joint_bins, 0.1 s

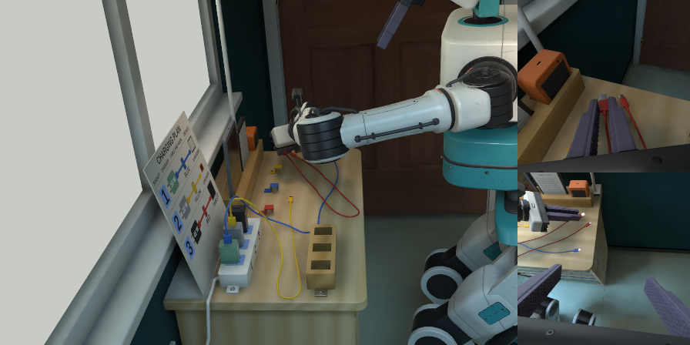R joints 117 81 -64 137 -65 95 -125, 327 -250 278, 46 23 -85, 19 -97 -17, 128. L joints 85 32 -103 103 47 -31 46, 560 -38 39, 51 -60 -62, -76 -65 1, 15. Torso joints 236. Camera 34 1361 709, 36 -82 -44, -93 -35 -10

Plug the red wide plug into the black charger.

128 128 128 128 128 128 128 255 132 137 132 137 141 123 133 0 128
